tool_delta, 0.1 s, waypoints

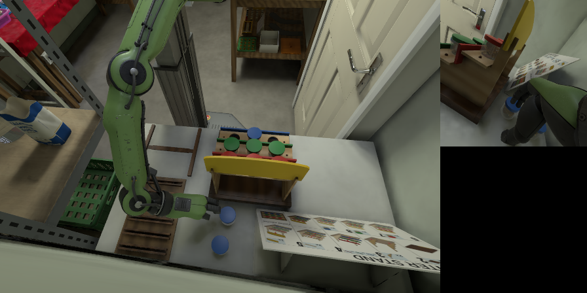R -86 657 178, 23 97 7, 97 -22 -10, 56, tips 15 11 125, 23 82 125, 6 82 125, -10 40 66. Base. Camera 741, -5 85 52, 100 6 0

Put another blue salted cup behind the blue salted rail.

R496546519510488491501t499500500i501500500m500500500r500500500 B500500500
